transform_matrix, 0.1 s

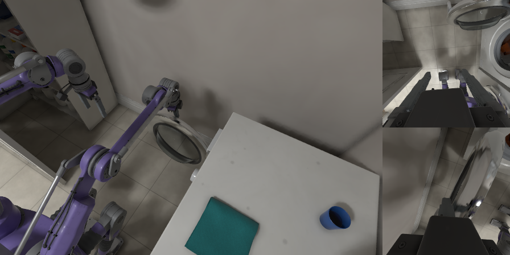R 699 -170 634, 16 -5 -99, -96 -25 -14, 0. L 426 51 831, 0 0 -100, 0 -100 0, 80. Camera 123 -547 1527, 51 26 -82, 49 -87 3
right matrix: 0.242 -0.957 0.159 0.699 -0.966 -0.252 -0.049 -0.170 0.087 -0.142 -0.986 0.634; gripper: 0.000
left matrix: 1.000 0.000 -0.004 0.426 0.000 -1.000 0.000 0.051 -0.004 0.000 -1.000 0.831; gripper: 0.080

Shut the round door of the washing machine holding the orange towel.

right matrix: 0.257 -0.966 -0.019 0.647 -0.962 -0.255 -0.098 -0.164 0.089 0.043 -0.995 0.635
left matrix: 1.000 -0.001 -0.003 0.426 -0.001 -1.000 0.000 0.051 -0.003 0.000 -1.000 0.831
